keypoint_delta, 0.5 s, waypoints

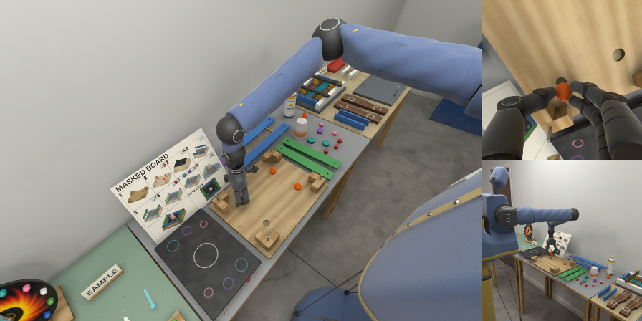R -60 812 532, -1 100 0, 29 0 -96, 23, tips 0 -22 176, 15 24 178, -15 24 178. Base. Camera 1773, -5 74 67, 100 7 0

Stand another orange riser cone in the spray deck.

R500520504505501486497501513t500514495i500489497m500489497
